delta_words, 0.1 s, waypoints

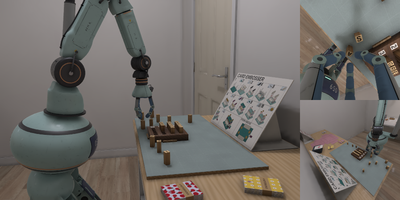R -44 280 1132, 0 100 0, 50 0 -86, 25, tips 0 -21 146, 17 10 147, -18 10 147. Base. Camera 364, -1 18 98, 100 3 0

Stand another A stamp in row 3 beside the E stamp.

R down 1 cw 1 open 1t500501500i500500500m500500500 B500500500
